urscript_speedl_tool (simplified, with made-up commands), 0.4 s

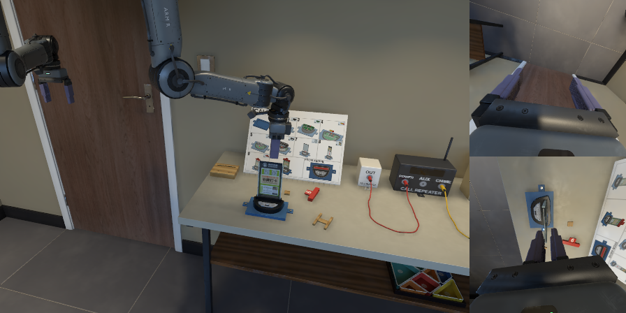R 141 440 955, -3 100 1, 10 -1 99, 16. L -709 325 1210, 0 100 0, -99 0 16, 94. Base. Camera 1416, 0 43 90, 100 -1 0

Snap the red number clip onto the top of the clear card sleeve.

right: speedl(in_tool([-0.068, 0.047, -0.027, 0.13, 0.25, -1.36]), a=5)
right: rq_move(125)
left: speedl(in_tool([0.000, 0.000, 0.000, 0.00, 0.00, 0.00]), a=5)
left: rq_move(0)
set_base([0.000, 0.000, 0.000])
